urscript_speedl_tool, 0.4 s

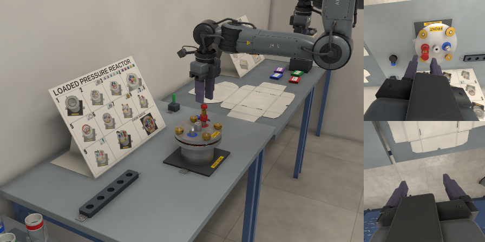R 481 411 1593, 0 100 0, 47 0 88, 94. L 78 482 1193, 0 100 0, -70 0 -72, 34. Base. Camera 1510, 0 43 90, 100 -1 0

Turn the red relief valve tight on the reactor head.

speedl(in_tool([0.000, 0.000, 0.000, 0.00, 0.00, 0.00]), a=5) # right
rq_move(0) # right
speedl(in_tool([0.004, 0.004, 0.061, -0.01, -0.01, 0.00]), a=5) # left
rq_move(161) # left
set_base([0.000, 0.000, 0.000])
